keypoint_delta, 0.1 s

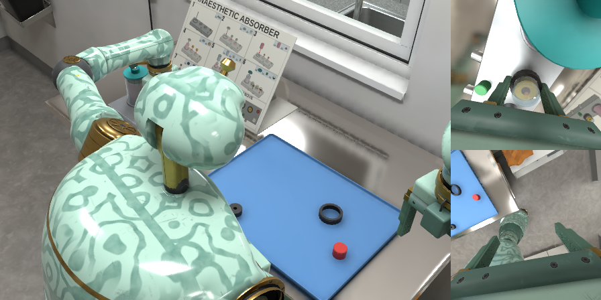R 310 632 491, 0 100 0, 55 0 -84, 110. L -184 930 1264, 0 100 0, 54 0 84, 56. Base. Camera 993, 0 66 75, 100 0 0

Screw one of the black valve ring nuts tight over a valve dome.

R500500500 L500499500515501469485501532 B500500500
